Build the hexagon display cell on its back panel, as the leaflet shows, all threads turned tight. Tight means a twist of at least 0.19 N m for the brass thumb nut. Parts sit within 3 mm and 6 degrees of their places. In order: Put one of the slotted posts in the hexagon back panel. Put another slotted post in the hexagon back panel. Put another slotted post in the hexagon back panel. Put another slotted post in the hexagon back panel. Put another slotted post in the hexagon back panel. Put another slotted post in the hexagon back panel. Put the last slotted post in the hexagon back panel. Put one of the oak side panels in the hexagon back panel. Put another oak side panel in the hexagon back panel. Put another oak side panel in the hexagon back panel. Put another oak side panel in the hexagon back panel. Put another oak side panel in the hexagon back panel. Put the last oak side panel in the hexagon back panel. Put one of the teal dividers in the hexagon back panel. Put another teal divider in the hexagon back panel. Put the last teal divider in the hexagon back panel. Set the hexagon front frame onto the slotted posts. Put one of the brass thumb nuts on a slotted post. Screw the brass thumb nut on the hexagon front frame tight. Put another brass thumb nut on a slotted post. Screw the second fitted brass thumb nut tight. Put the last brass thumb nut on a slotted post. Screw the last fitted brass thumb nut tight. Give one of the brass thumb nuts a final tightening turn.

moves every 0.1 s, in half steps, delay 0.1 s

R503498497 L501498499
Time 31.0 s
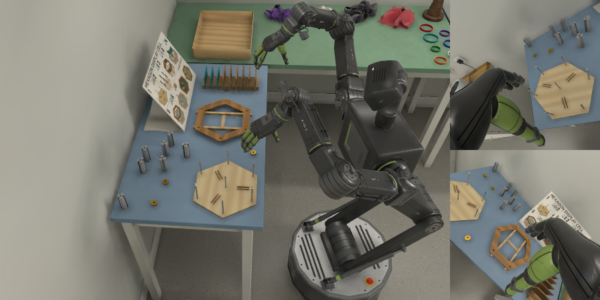C547 R537743589501600500402501482096t515488623i521606624m504606625r487607622l472604602e612732635 L522758500499600501599500517096t515512623i521394624m504394625r487393622l472396602e573729434

hold
Ri501500500r500489501l500498501
Ri502500500m501500500r500458494l502476507
Ri502500500m502500500r502437467l506446496 L503498497
Rm502500500r503450448l507440468
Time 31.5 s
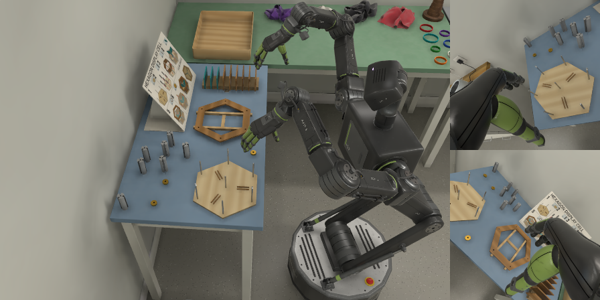C547 R537743589501600499402501482096t515488623i523605624m505606625r487576620l473588608e612732635 L522758500500600501598500517096t515512623i521394624m504394625r487393622l472396602e573729434

Rl505462455
Rl501489465
Rl500500486
Rr500501495l500501494
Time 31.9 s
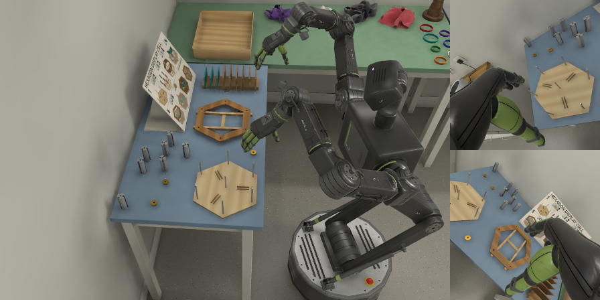C547 R537743589501600499402501482096t515488623i523606624m506606625r490539571l478538564e612732635 L522758500499600501598500517096t515512623i521394624m504394625r487393622l472396602e573729434

R501492499 L503494497
R501478499e500482500 L503480497e500482500
R503462497e500466500 L501462499e499464501
R503450497e500456500 L501450499e500454503
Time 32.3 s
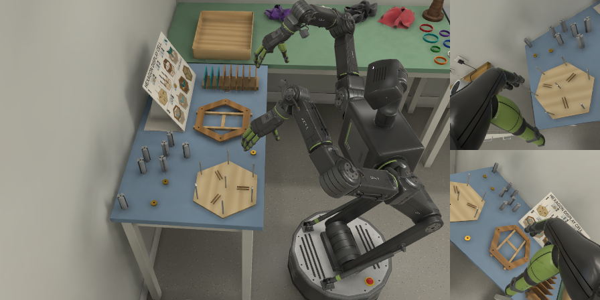C547 R537740590501600500402501482096t515488623i523606624m506606625r490540566l478539560e612730635 L522755500500600501598500517096t515512623i521394624m504394625r487393622l472396602e573728434

R501448499e500454497 L501450499e501454504
R501452499e500458500 L503452497e500456503
R503462497e499464504 L503462497e497460500
R503478497e498476507 L501478499e497472497
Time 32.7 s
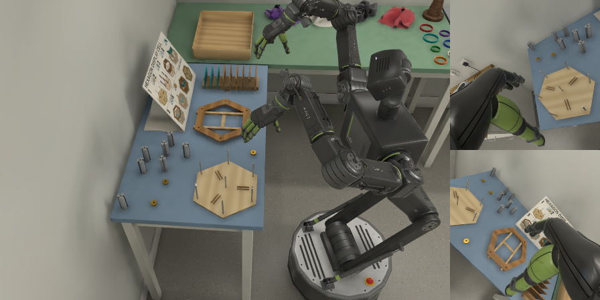C547 R537729590501600500402501482096t515488623i523606624m506606625r490540566l478539560e612720635 L522744500500600501598500517096t515512623i521394624m504394625r487393622l472396602e573718434

L501492499
hold
hold
hold
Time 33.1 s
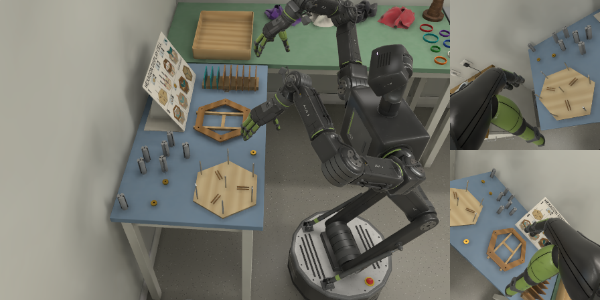C547 R537728590501600499402501482096t515488623i523606624m506606625r490540566l478539560e612717635 L522743500500600501598500517096t515512623i521394624m504394625r487393622l472396602e573714434

hold
hold
R500498497494500500500
R500500494487502498500
R497502491479504498500e501514507
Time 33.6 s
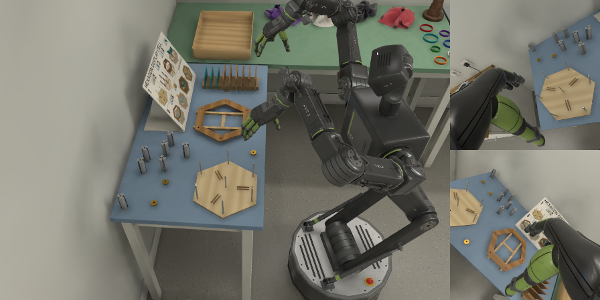C547 R537728589501600498402501482096t515488623i523606624m506606625r490540566l478539560e612717636 L522743500500600501598500517096t515512623i521394624m504394625r487393622l472396602e573714434

R495502489469506497500e501518510
R495500486460508494500e498526513
R492496483451508492500e497534517
R488494481441510488500e495540518
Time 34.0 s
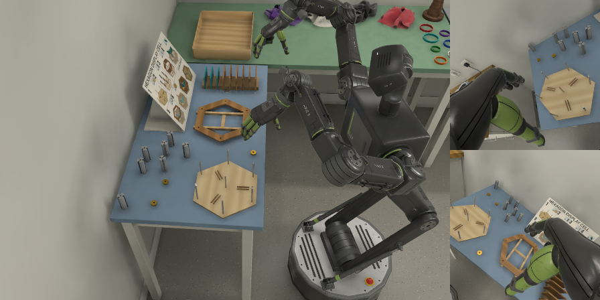C547 R536729586504597476401500487096t515488623i523606624m506606625r490540566l478539560e612721638 L522743500499600501598500517096t515512623i521394624m504394625r487393622l472396602e573714434

R483486483432512485500e493542518
R478480483424514482500e488552520
R473472487417514477500e486558520
R466466494411514472500e480562517
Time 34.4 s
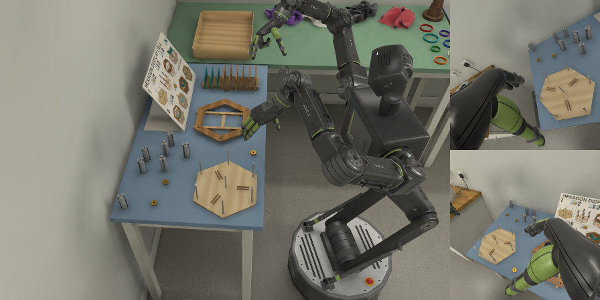C547 R532725581509572431400507494096t515488623i523606624m506606625r490540566l478539560e610731642 L522743500499600501598500517096t515512623i521394624m504394625r487393622l472396602e573714434

R458460502404514465500e474564514
R446458513399512459500e469568511
R433458526395510452500
R419466537391508445500
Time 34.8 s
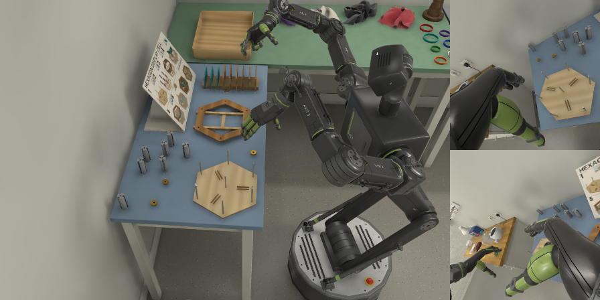C547 R522715581511506401405529491096t515488623i523606624m506606625r490540566l478539560e605744645 L522743500499600501598500517096t515512623i521394624m504394625r487393622l472396602e573714434

R403480544389504437500
R389500546388498430500e439570489
R373528542387492423500e437562481
R362552530390490418500e433550473
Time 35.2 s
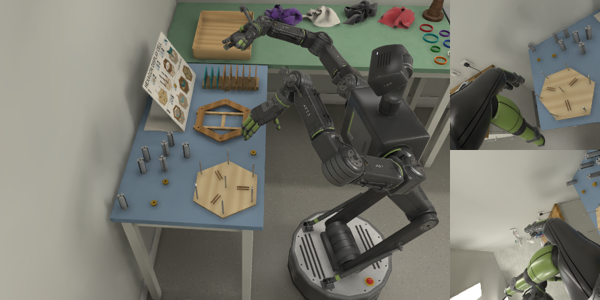C547 R500709591491429430425551458096t515488623i523606624m506606625r490540566l478539560e594759643 L522743500499600501598500517096t515512623i521394624m504394625r487393622l472396602e573714434

R356584509392486412500e424546465
R356608484397482408500e423538458
R362632453401480404500e422530451
R377640427401478401500e423518446
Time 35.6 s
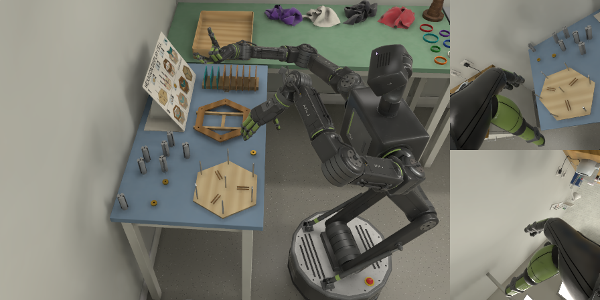C547 R466726596440420493464535414096t515488623i523606624m506606625r490540566l478539560e578770636 L522743500499600501598500517096t515512623i521394624m504394625r487393622l472396602e573714434

R398634415401480401500e427504445
R421620412404482404500
R443604410407486407500
R460588407411492408500
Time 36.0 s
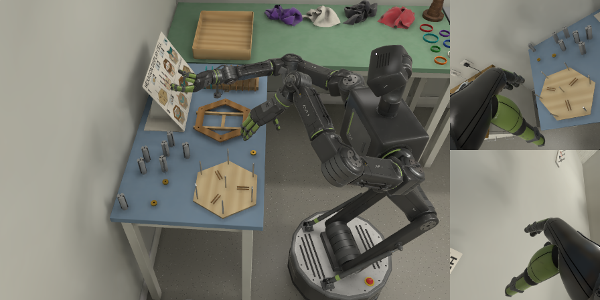C547 R441758580402489516486481403096t515488623i523606624m506606625r490540566l478539560e562771624 L522743500500600501598500517096t515512623i521394624m504394625r487393622l472396602e573714434

R475572410419500411500e444464443
R484552418433510417500e453458443
R491532436450518426500e458460443
R498516455464524434500
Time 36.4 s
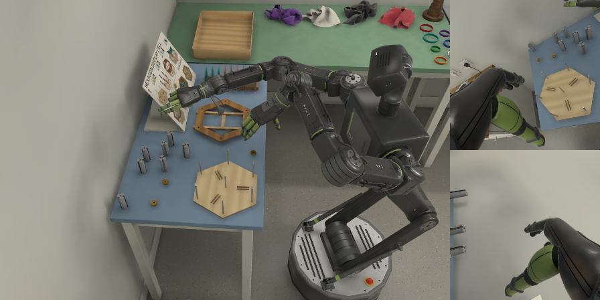C547 R434778560419558501459445427096t515488623i523606624m506606625r490540566l478539560e550765611 L522743500499600501598500517096t515512623i521394624m504394625r487393622l472396602e573714434

R503506472477528444500
R507500482484532452500
R510494487487534457500
R513490490488536462500
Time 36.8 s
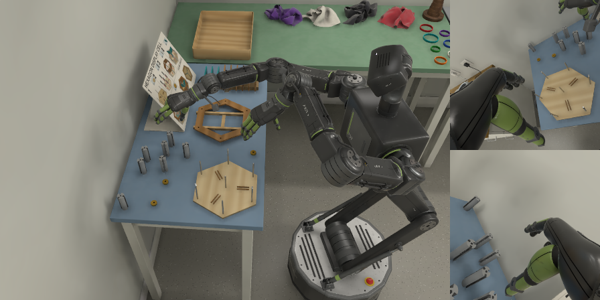C547 R435782553452588500424458450096t515488623i523606624m506606625r490540566l478539560e543758600 L522743500500600501598500517096t515512623i521394624m504394625r487393622l472396602e573714434

R517488492489536466500
R521488493492536469500
R523486495493534473500e491484459
R523484495495532477500
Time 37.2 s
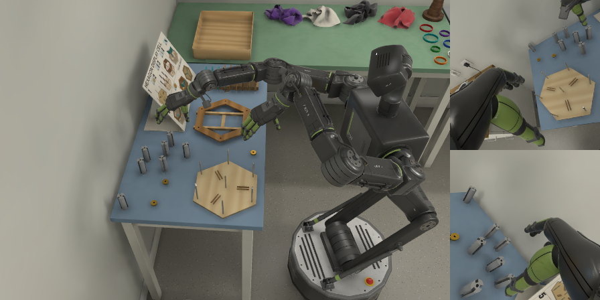C547 R439781551477597501405478476096t515488623i523606624m506606625r490540566l478539560e540752591 L522743500500600501598500517096t515512623i521394624m504394625r487393622l472396602e573714434

R523484495495530480500
R523482495496528484500
R521488496497524486500
R518488496499520490500
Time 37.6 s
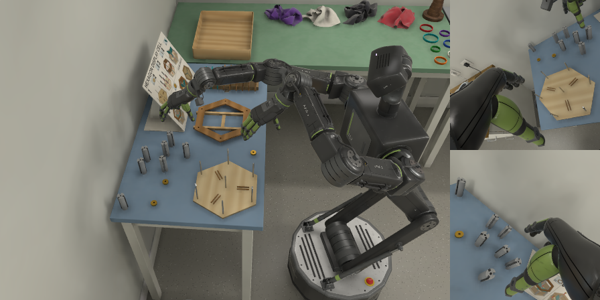C547 R444778551494600501400494502096t515488623i523606624m506606625r490540566l478539560e539747583 L522743500500600501598500517096t515512623i521394624m504394625r487393622l472396602e573714434

R516490496500516492500
R511490497499510493500
R509492497499506496500
hold
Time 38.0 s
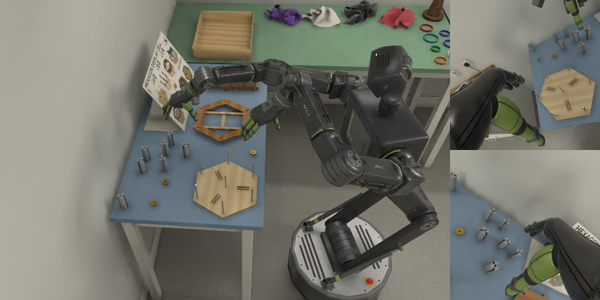C547 R447776550500600500401500512096t515488623i523606624m506606625r490540566l478539560e539746581 L522743500500600501598500517096t515512623i521394624m504394625r487393622l472396602e573714434

hold
hold
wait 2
R507496499
hold
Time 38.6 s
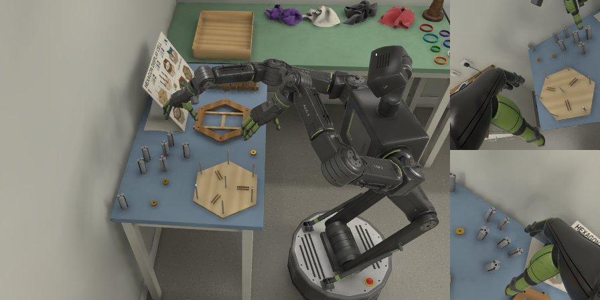C547 R447776550500600500401500513096t515488623i523606624m506606625r490540566l478539560e538746581 L522743500500600501598500517096t515512623i521394624m504394625r487393622l472396602e573714434

R504496499
hold
hold
R504516496t500511501i500485501m500488500 L503494477
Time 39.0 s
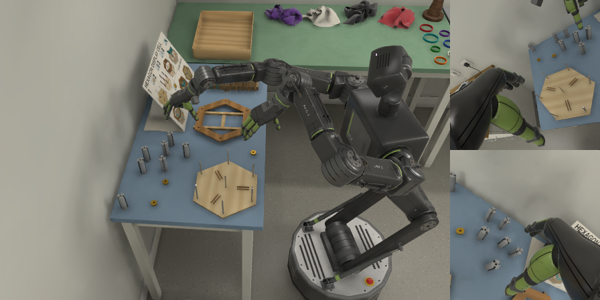C547 R447776550500600500401500513096t515488623i523606624m506606625r490540566l478539560e539746581 L522743500500600501598500517096t515512623i521394624m504394625r487393622l472396602e573714434

R504538496 L504490455
R504560496t500514501i500488500m500488500 L502486434
R504574499t500512500i501489500m500488500 L501484418
R504582499t500512500i501489500m500488500 L502480404e531510434
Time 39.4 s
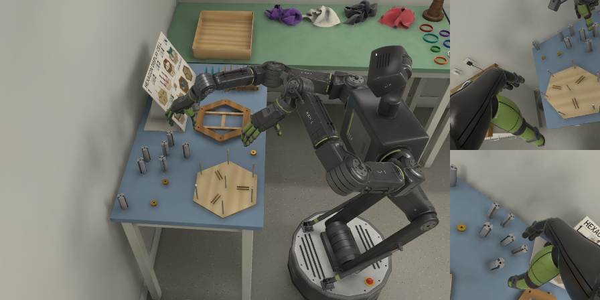C547 R448788550500600500401500513071t515504625i523588625m506591625r490540566l478539560e538752584 L522740487499600501598501517096t515512623i521394624m504394625r487393622l472396602e577716424

R503578500t500510500i500495500m500489500 L502478395e538510433
R503568500t500504500i500497500m500495500 L502478393e538514436
R504556499t500499500i500499500m501500500 L502478393e536518443
R503538497t500506499i500495499m500497499r500500499l500501499 L500476394e536518451
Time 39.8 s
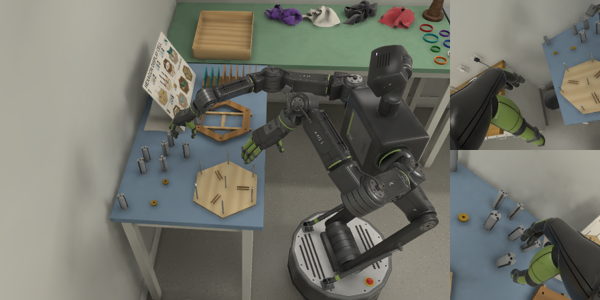C547 R448803550500600500401500513054t515512625i524581626m506581625r490540566l478539560e539758586 L522737467499600501598501517096t515512623i521394624m504394625r487393622l472396602e584718413

R503526500t500502500i500499500m500499500r500500499l500501500 L500478394499500499500e537518455
R503512500t500508500i499496500m500495500l501500499 L502478395
Rt500499500i500502500m500500501r500500501l501500500 L502476395
Rm500501500 L502478395
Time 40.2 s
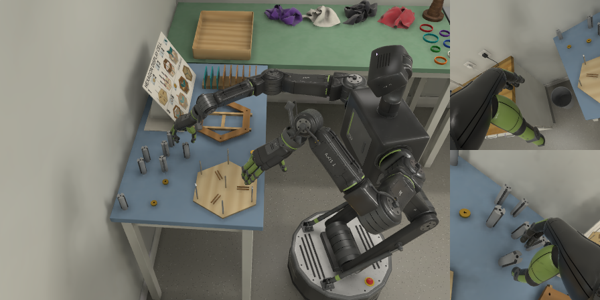C547 R448808549500600500401500513046t515517624i523577625m506578625r490540566l479539559e539762586 L522732443500600500599500517096t515512623i521394624m504394625r487393622l472396602e592722402

L502478395
L500480402
L500482414
L501484429e513498493
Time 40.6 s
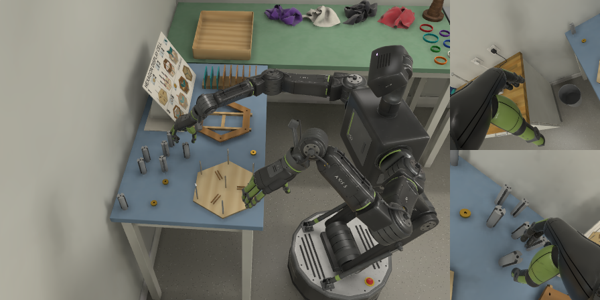C547 R448808549500600500401500513051t515514624i524580625m506580625r490540566l479539559e539762586 L521728421500600500599500517096t515512623i521394624m504394625r487393622l472396602e598725396

R503498503 L502486442
L502488459
L502492473
L503494489
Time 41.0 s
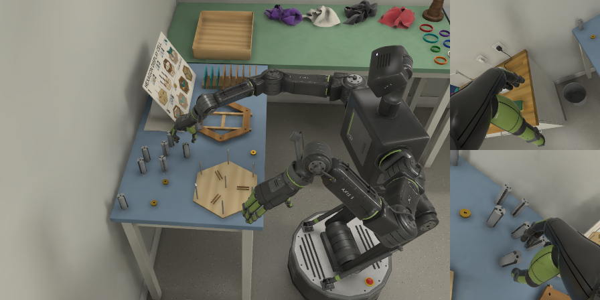C547 R448808549500600500401500513051t515514624i524580625m506580625r490540566l479539559e539762586 L521726409500600500598500517096t515512623i521394624m504394625r487393622l472396602e601726395

hold
hold
hold
L501498501
hold
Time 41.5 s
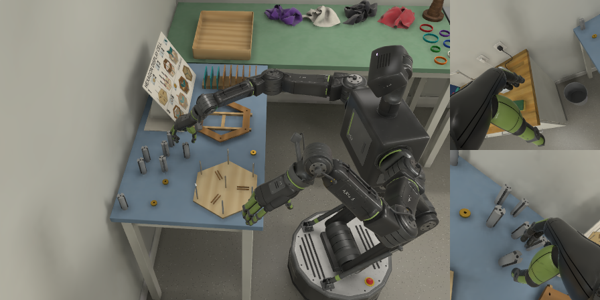C547 R448808549500600500401500513051t515514624i524580625m506580625r490540566l479539559e539762586 L521725408500600500598500517096t515512623i521394624m504394625r487393622l472396602e601726395

R501498504
hold
hold
hold
R503512503t500505500i500495500m500495500
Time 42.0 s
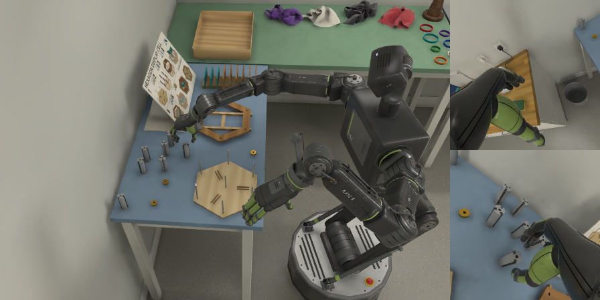C547 R448808550500600500401500513051t515514624i524580625m506580625r490540566l479539559e539762586 L521725408500600500598500517096t515512623i521394624m504394625r487393622l472396602e601726395

R503528503
R501536504t500505500i500495500m500495500
R501534501t500504500i500496500m500495500
R503526500501500501500t500503500i500496500m500495500
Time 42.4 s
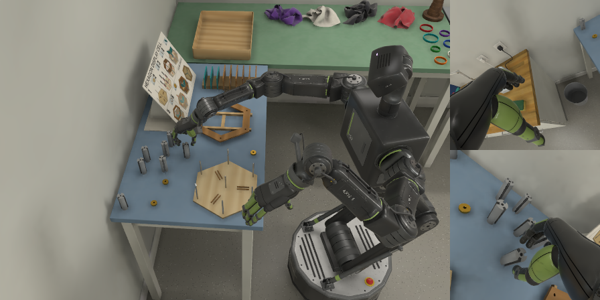C547 R448814550500600500401500513041t515519624i524575625m506575625r490540566l479539559e539764586 L521725408500600500598500517096t515512623i521394624m504394625r487393622l472396602e601726395

R503518500t500503500i500496500m500495500
R503508503t500503500i500496500m500495500
Rt500504500i500496500m500495500
Rt500504500i500496500m500495500
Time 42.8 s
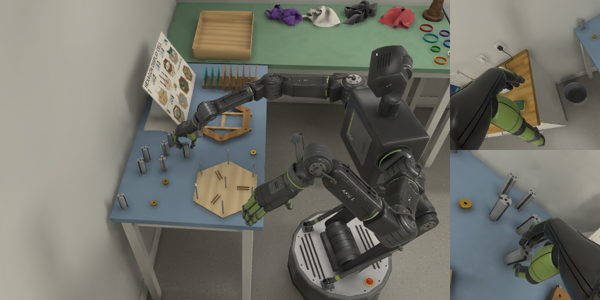C547 R447818550500600500401500513030t515523624i524569625m506567625r490540566l479539559e539767586 L521725408500600500598500517096t515512623i521394624m504394625r487393622l472396602e601726395

R503498500t500504500i500496500m500495500
Rt500504500i500496500m500495500
R503494500t500504500i500496500m500497500
R501478501t500499500i500496500m500500499
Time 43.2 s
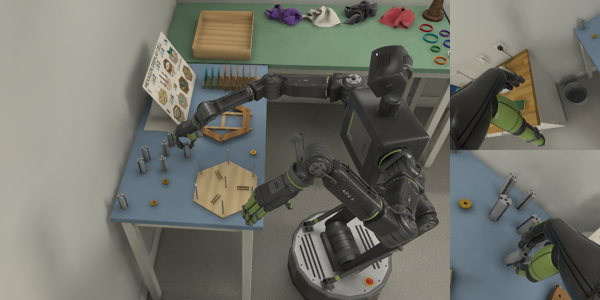C547 R448818550500600500401500513023t516526624i524565625m506564626r490540566l479539559e539767586 L521725408500600500598500517096t515512623i521394624m504394625r487393622l472396602e601726395

R501458501i500496500m500500499
R504436501t500505499i499500500m500497499r500500499
R506422500t501512497i499499499m500494498r500500498l500500499
R513408496500498500500t501514497i499498499m500494498r500500497l500500497
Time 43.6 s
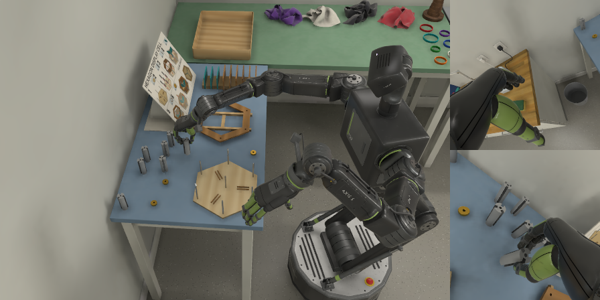C547 R447808550500600500401499513022t515526624i524563625m506563625r490540566l479539559e539763586 L521725408500600500598500517096t515512623i521394624m504394625r487393622l472396602e601726395

R523402492499494499500t500511498i500496499r500500497
R541406485499490499500i500495499m499493498r500500497l501500497
R558420477500488500500t500511498r500500497
R574438470500484500500t500512497m500492497r500500497l500501498e512476536
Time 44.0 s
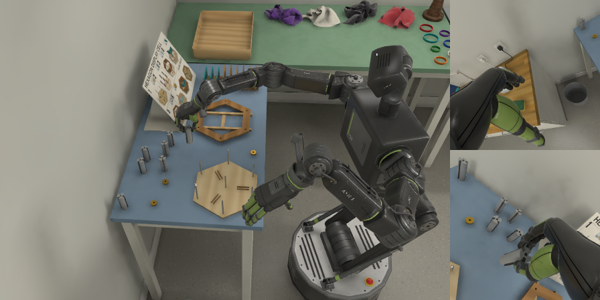C547 R454788547500600500400500508021t516527624i524563625m506563625r490540562l479539556e540755589 L521725408500600500598500517096t515512623i521394624m504394625r487393622l472396602e601726395

R585456465501480499500t500514496i499495498m500492497r500500497l500500498e516482540
R594478462501478499500i499494498r500500497l500500498e516494540
R595490458499478499500l500501498e516504537
R598500458499478499500r500501498l500501498e512504527
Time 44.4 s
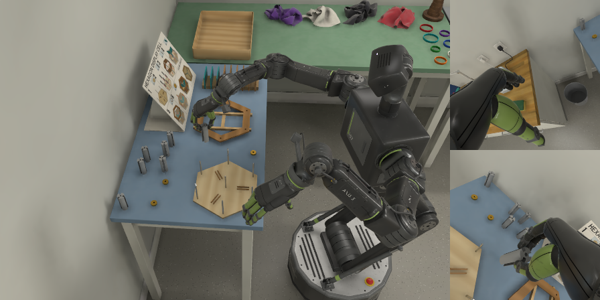C547 R472780539499600501400499493020t516528624i524563625m506563626r491540559l479540553e543751599 L521725408500600500598500517096t515512623i521394624m504394625r487393622l472396602e601725395

R598500458500478497500
R598500458500478497500
R597500456500476497500r499501499l500501499
R595502458499476499500
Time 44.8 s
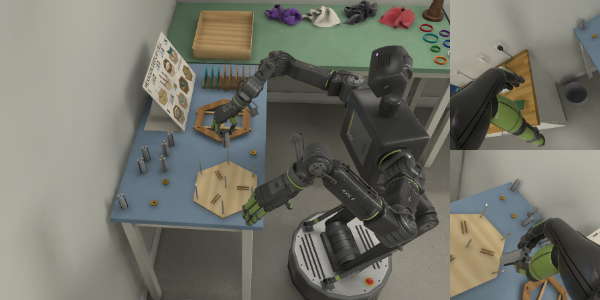C547 R493780530499600501403499477020t515528624i524562625m506563626r491541557l479541552e546752604 L521725408500600500598500517096t515512623i521394624m504394625r487393622l472396602e601726395

R594504459499478499500
R587504463500480497500m500491496r500502499
R577508467500484497500e497496497
R556518477499488499500
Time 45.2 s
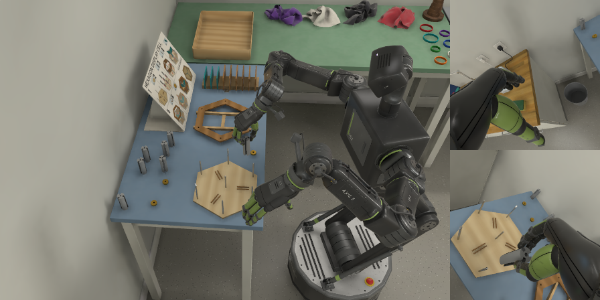C547 R514781521500600501408500461020t515528624i524562625m506562625r490543556l478542551e546753605 L521725408500600500598500517096t515512623i521394624m504394625r487393622l472396602e601725395

R534524486500492500500
R517526495
R507522499499498499500
R501512501
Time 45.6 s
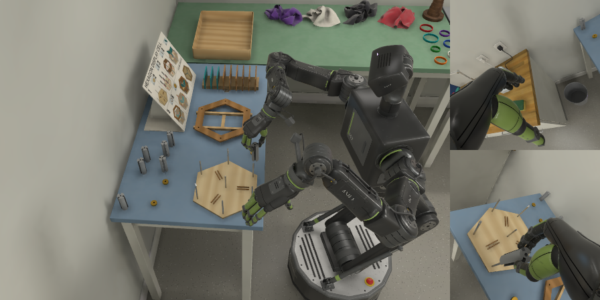C547 R519786519500600501410500457020t515527624i524562625m507562625r490543556l478542551e546754604 L521725408500600500598500517096t515512623i521394624m504394625r487393622l472396602e601725395

hold
hold
hold
R501500501501500501500
R501506501504498501500
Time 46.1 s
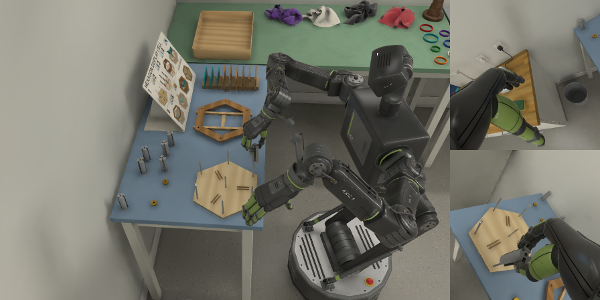C547 R519787519500600500410500457020t515527624i524562625m507562625r490543556l478542551e546755605 L521725408500600500598500517096t515512623i521394624m504394625r487393622l472396602e601725395

R501508501504496501500
R501508501503496503500
R501508501504496504500
R500510503506498503500
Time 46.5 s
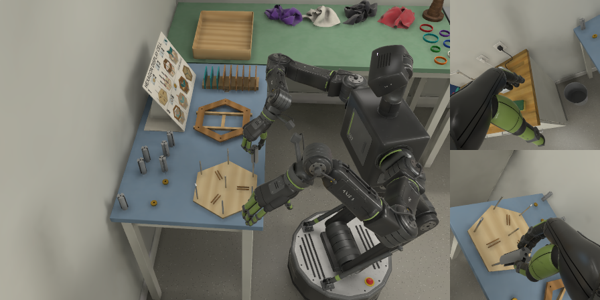C547 R518790519498600504411500454020t515527624i524562625m507562625r490543556l478542551e546756604 L521725408500600500598500517096t515512623i521394624m504394625r487393622l472396602e601725395

R501510501506498503500
R501508501503498503500
R501506501503498503500
R500506503
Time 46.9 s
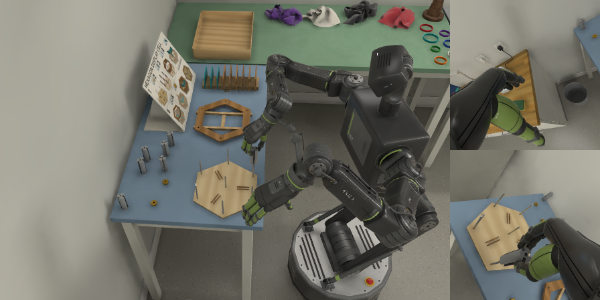C547 R518792519496600506412500453020t515527624i524562625m507562625r490543556l478542551e545757604 L521725408500600500598500517096t515512623i521394624m504394625r487393622l472396602e601725395

R501506501501498501500
R503508503
R503508503
R501508501
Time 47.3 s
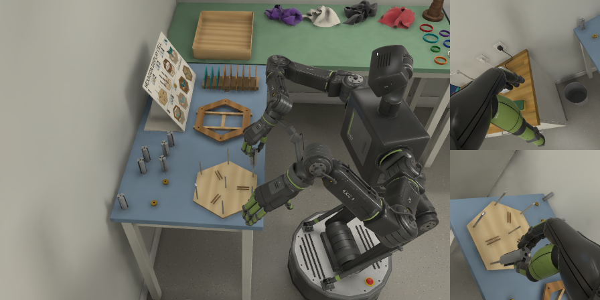C547 R518794519495600508412499452020t515527624i524562625m507562625r490543556l478542551e545757604 L521725408500600500598500517096t515512623i521394624m504394625r487393622l472396602e601725395

R501510501
hold
hold
R501498501
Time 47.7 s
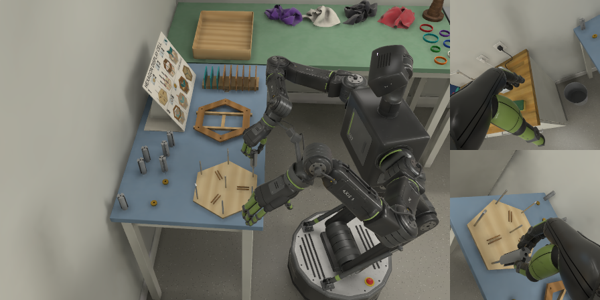C547 R518796519495600508412499452020t515527624i524562625m507562625r490543556l478542551e545759604 L521725408500600500598500517096t515512623i521394624m504394625r487393622l472396602e601725395

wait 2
R501510501
R501522501
R503534503
R503542503t501514496i499495498
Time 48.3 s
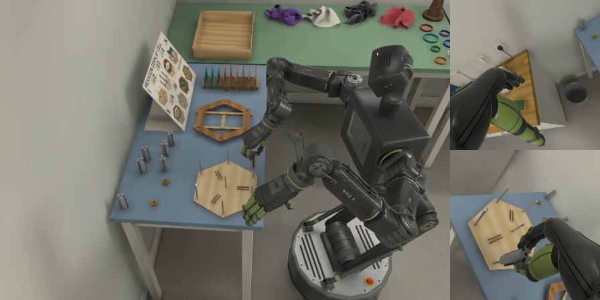C547 R518799519495600507412499452020t515527624i524562625m507562625r490543556l478542551e545760604 L521725408500600500598500517096t515512623i521394624m504394625r487393622l472396602e601725395

R503548503
R501550501
R501544501e503518503
R501536501
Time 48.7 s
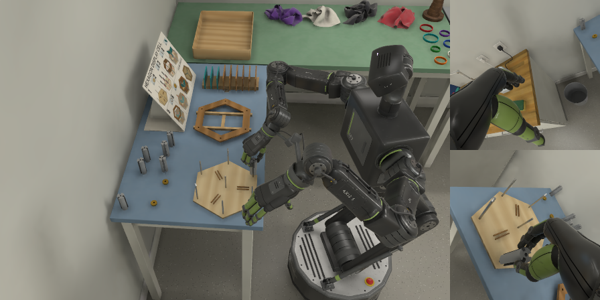C547 R518810519496600508412500452020t516527624i524562625m507562625r490543556l478542551e546766605 L521725408500600500598500517096t515512623i521394624m504394625r487393622l472396602e601725395

R501524501
R501516501
R501508501
hold
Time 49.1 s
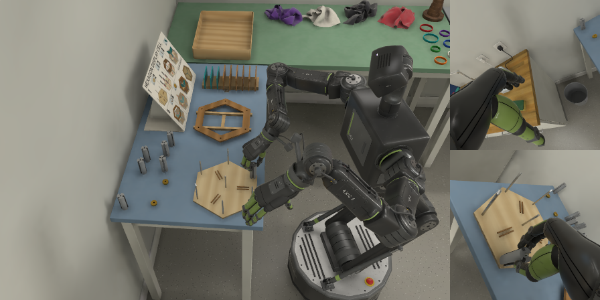C547 R518815519495600507412499452020t516527624i524562625m507562625r490543556l478542551e547768605 L521725408500600500598500517096t515512623i521394624m504394625r487393622l472396602e601726395

hold
Rt500507498i499498499m500495498
Rt500499500i500499500m500499500
Rt500498500i500502500m500502500
Rt500497500i500504500m500505500
Rt500491500i500512500m500513500r500499502l500499501
Rt500487500i500515501m500517500r500497503l501497503
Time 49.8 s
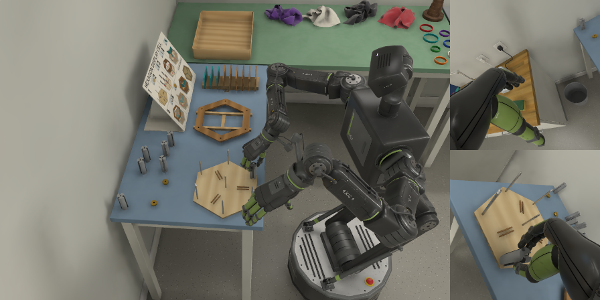C547 R518816519495600507412499452025t516525624i524564625m507565625r490543556l478542551e547769605 L521725408500600500598500517096t515512623i521394624m504394625r487393622l472396602e601726395

Rt499491500m500512500r500498506l500498505
Rm500505500r500499504
Rl500500502
Rr500500502l501500502
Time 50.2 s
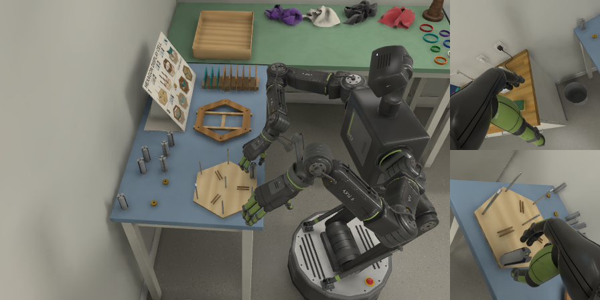C547 R518816519495600507412499452051t515514624i524579626m507580625r490541561l478539556e547769605 L521725408500600500598500517096t515512623i521394624m504394625r487393622l472396602e601726395

R503486503
R503468503r500500502
R500448503r500500502l500500502
R491430506499502499500r500500502
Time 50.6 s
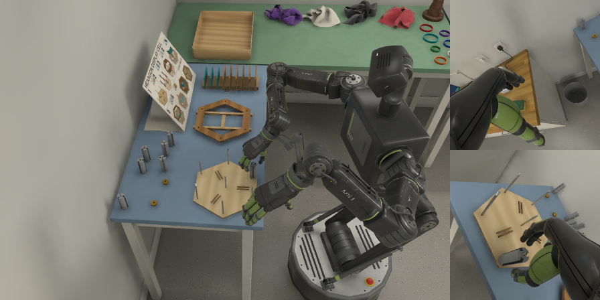C547 R518811519495600507412499452051t515513624i524579626m507580625r490540564l479539557e546766605 L521725408500600500598500517096t515512623i521394624m504394625r487393622l472396602e601726395

R471426517r500500502l500500502
R447434532499502499500
R426452544497502500500e511472520
R414470550497502500500
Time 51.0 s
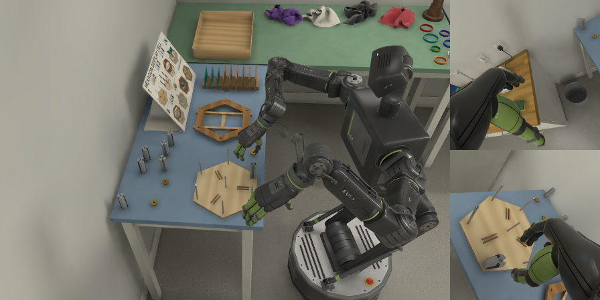C547 R511798522496600507411500454051t515513624i524579626m507580625r490540566l479539559e547761607 L521725408500600500598500517096t515512623i521394624m504394625r487393622l472396602e601726395

R411484552497502500500
R410492551497502500500
R409498552497504500500
R409498552497504500500
